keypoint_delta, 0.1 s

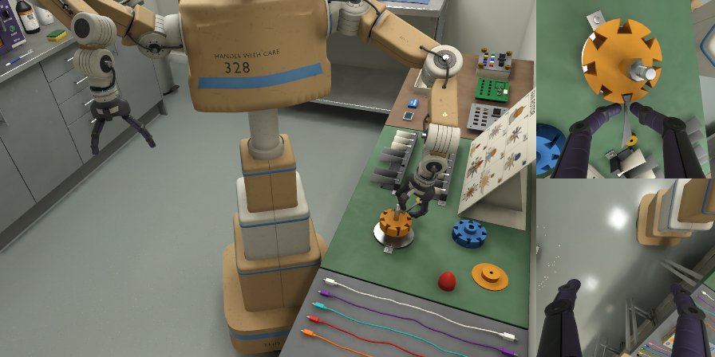R -429 642 952, 0 100 0, 99 0 11, 126, tips 0 -74 146, 0 74 147. L 353 965 985, -14 97 18, -66 -23 72, 11, tips 0 14 145, 0 -13 146. Base. Camera 1809, -5 63 77, 100 8 0

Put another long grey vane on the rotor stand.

R500500500 L501494499496499504502501498t500501500i500499500 B500500500
